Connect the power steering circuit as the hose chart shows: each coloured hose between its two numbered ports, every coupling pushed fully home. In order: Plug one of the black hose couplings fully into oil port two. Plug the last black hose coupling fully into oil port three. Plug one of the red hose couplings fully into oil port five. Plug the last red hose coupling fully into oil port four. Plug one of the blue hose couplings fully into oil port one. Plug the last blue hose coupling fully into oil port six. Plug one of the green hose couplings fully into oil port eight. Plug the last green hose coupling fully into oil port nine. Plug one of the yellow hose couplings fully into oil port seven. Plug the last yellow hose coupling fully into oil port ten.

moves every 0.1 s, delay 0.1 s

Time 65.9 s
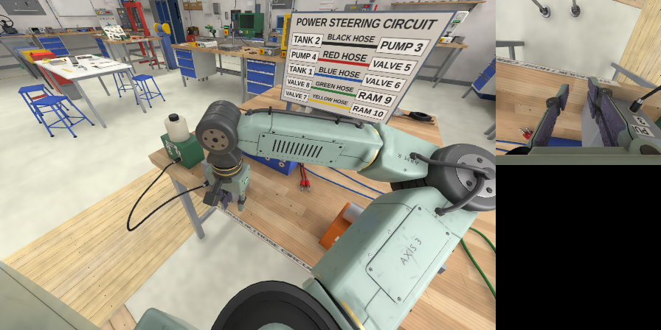C543 R489595317503600507408500540033e575547294 E522542

E432503
E402504
E386505
E391505
E415504
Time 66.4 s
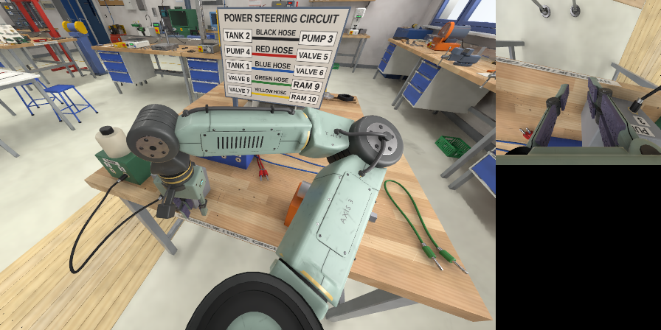C543 R459594308500600508400500506033e548546317 E501543

E449502
hold
hold
hold
hold
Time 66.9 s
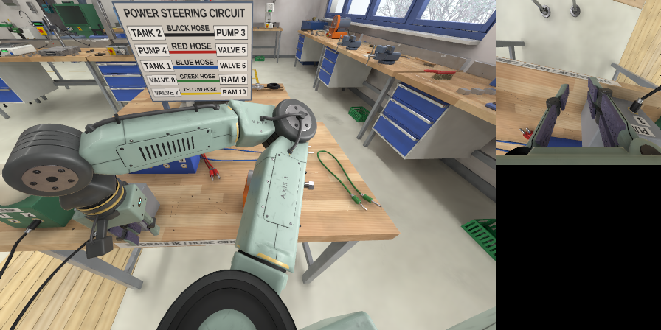C544 R438594293498600507403500476033e520546327 E484544

hold
hold
Re502496498
Re507483491
Re511472484
Re511468480
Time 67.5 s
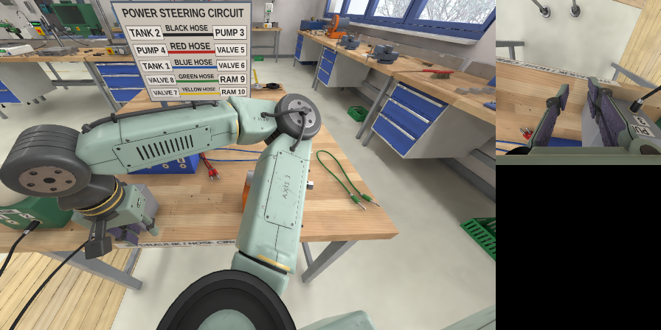C544 R438594292498600507403500476033e521543326 E484544

Re510468478
Re509468477
Re507474480
hold
hold
